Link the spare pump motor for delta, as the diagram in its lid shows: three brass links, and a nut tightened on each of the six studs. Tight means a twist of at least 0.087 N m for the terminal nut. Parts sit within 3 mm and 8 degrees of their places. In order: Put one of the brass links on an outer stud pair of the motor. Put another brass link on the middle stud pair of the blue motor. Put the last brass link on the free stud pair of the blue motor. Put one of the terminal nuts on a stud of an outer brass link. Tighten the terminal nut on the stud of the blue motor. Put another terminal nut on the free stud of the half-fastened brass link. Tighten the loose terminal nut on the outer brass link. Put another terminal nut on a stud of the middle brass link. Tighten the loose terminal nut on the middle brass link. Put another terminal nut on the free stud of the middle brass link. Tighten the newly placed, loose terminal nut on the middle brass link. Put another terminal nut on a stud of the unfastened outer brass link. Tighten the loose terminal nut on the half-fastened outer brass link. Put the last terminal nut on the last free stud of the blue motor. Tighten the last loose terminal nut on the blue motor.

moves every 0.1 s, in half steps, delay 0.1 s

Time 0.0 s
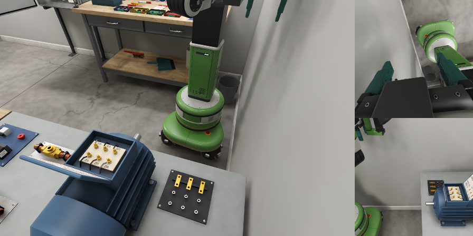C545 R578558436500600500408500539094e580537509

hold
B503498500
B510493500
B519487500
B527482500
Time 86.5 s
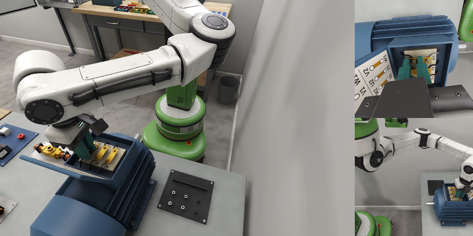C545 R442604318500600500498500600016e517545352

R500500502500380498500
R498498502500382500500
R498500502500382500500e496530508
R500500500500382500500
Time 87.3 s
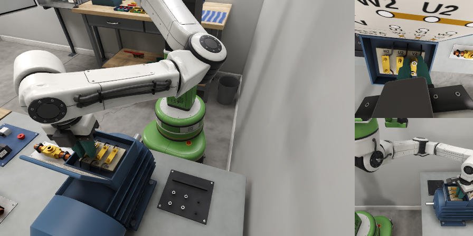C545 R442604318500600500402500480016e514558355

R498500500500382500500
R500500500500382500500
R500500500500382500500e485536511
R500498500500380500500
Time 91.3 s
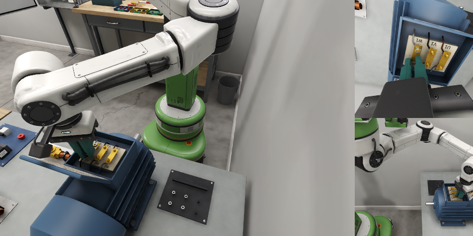C545 R442605318500600500599500489009e517533349

R500498500500580500500
R500498500500534500500
hold
hold
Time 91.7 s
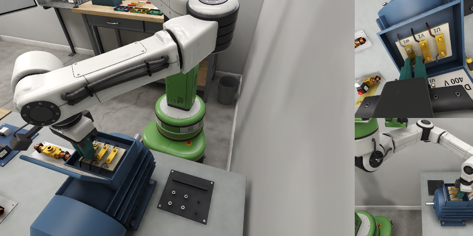C545 R442605318500600500589500455009e517533349

hold
hold
R500498500500500500510
R500498500500500500507
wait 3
R500498502
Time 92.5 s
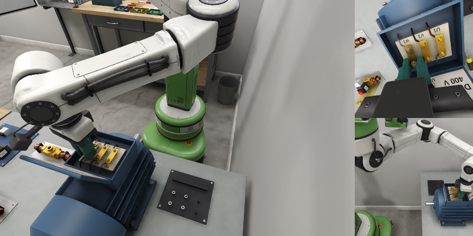C545 R442604318500600500589500455016e517533349

R500498502500482500500
R500500500500436500500
R500500500500398500500
R500500500500384500500e502514504
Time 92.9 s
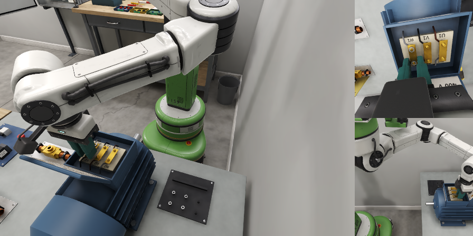C545 R441604318500600500600500505016e517535349

R500500502500382500500
R500500502500382500500
R500498500500382500500e500518504
R502498500500382498500
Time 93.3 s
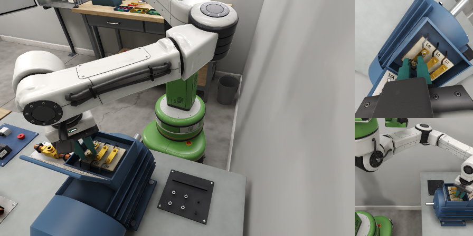C545 R442604318500600500561500580016e517539350

R500500502500380498500
R498500502500380500500e498520504
R500500500500382500500
R500498500500382500500
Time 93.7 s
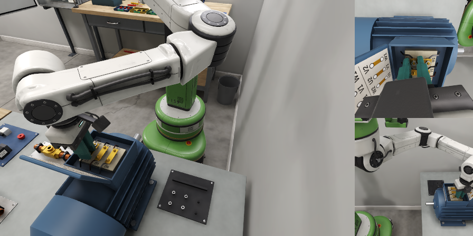C545 R442604318500600500478500598016e517543351

R500500500500380500500e496524506
R500500502500380500500
R500498500500382500500
R500500500500382498500e494528506
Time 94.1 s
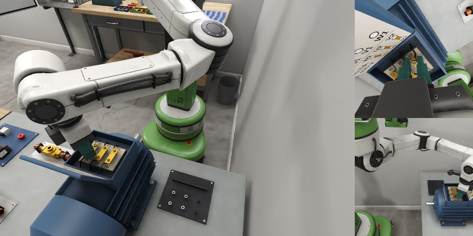C545 R442604318500600500416500555016e517549353

R498500500500382498500
R498500500500382500500e492528506
R500500502500382500500
R500498500500380500500
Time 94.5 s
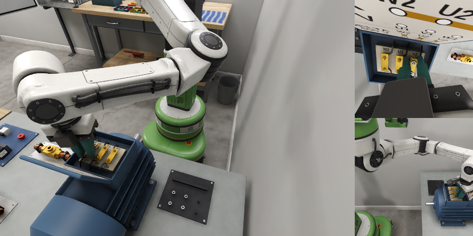C545 R442604318500600500404500472016e515556355

R498500500500380500500e489534511
R500500500500382500500
R502500500500382500500e489532511
R500500500500382500500
